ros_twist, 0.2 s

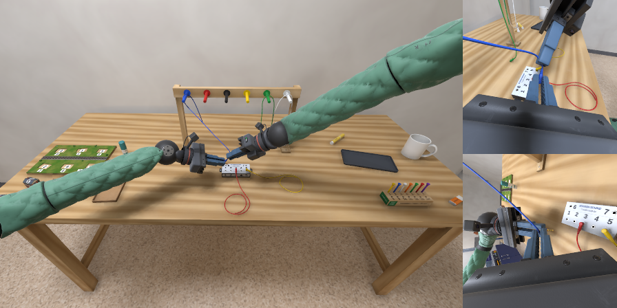R 770 140 131, 0 82 -57, 49 -50 -72, 6. L 762 175 104, 36 -86 -37, -93 -32 -18, 7. Camera 149 20 645, 77 14 -62, 19 -98 0

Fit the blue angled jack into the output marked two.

right_twist: {linear: {x: -0.002, y: -0.002, z: 0.002}, angular: {x: 0.00, y: 0.00, z: 0.00}}
right_gripper: {position: 0.025}
left_twist: {linear: {x: 0.000, y: 0.001, z: 0.000}, angular: {x: 0.00, y: 0.00, z: 0.00}}
left_gripper: {position: 0.000}
